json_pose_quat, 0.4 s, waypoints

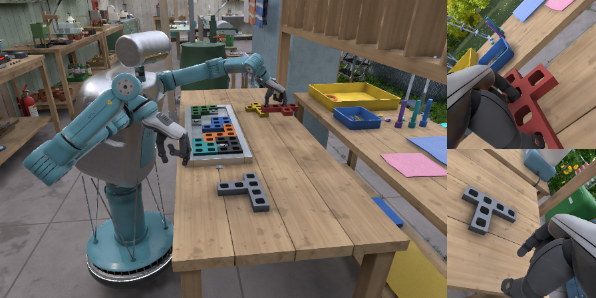R 417 -459 991, 0 0 -100, 99 -17 0, 25, tips 15 19 124, 15 75 126, 6 43 74. L 707 186 937, 0 0 -100, -96 -28 0, 36, tips 15 -11 124, 15 -81 125, 7 -44 63. Base. Camera 642 -1162 1380, -12 89 -44, 99 13 -1
{"right": {"position": [0.417, -0.459, 0.991], "rotation": [0.001, 0.766, 0.643, 0.000], "gripper": 0.025, "thumb": [0.015, 0.019, 0.124], "index": [0.015, 0.075, 0.126], "middle": [0.006, 0.043, 0.074]}, "left": {"position": [0.707, 0.186, 0.937], "rotation": [0.000, 0.799, -0.602, -0.002], "gripper": 0.036, "thumb": [0.015, -0.011, 0.124], "index": [0.015, -0.081, 0.125], "middle": [0.007, -0.044, 0.063]}, "base": [0.000, 0.000, 0.000]}

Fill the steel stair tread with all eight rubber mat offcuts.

{"right": {"position": [0.417, -0.460, 0.991], "rotation": [0.000, 0.766, 0.643, 0.001]}, "left": {"position": [0.707, 0.185, 0.938], "rotation": [-0.001, 0.799, -0.602, -0.002], "gripper": 0.021, "thumb": [0.016, -0.028, 0.123], "index": [0.016, -0.063, 0.122]}, "base": [-0.023, 0.067, 0.035]}
